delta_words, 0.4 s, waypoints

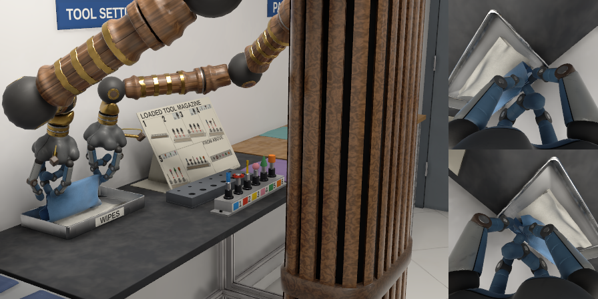R -391 546 1867, -19 97 12, -54 0 -84, 0, tips 0 -39 179, 14 0 179, 0 -26 113, -6 0 176. L -498 543 1698, -19 97 13, -55 0 -84, 0, tips 0 40 179, 9 0 177, 0 26 113, -11 0 178. Base. Camera 648, 0 24 97, 100 0 0

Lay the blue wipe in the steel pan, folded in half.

R right 16 down 17 near 10 tipnear 3 tipright 4i489500494m500500500r506500497 L right 15 down 17 near 9 tipnear 3 tipright 4t500500500i492500495m500500500r510500494 B500500500
